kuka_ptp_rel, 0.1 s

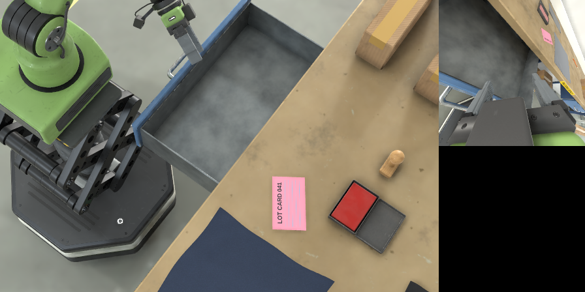R joints -1 56 -2 130 50 9 41, 272 -231 856, -21 -78 -59, -58 -39 72, 84. Torso joints 191. Camera -364 -724 2208, 32 21 -92, 59 -81 3

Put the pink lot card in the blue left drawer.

PTP_REL {A1 3.17, A2 -0.03, A3 -1.89, A4 -1.66, A5 -0.53, A6 -0.22, A7 1.10}
GRIP(93.5)
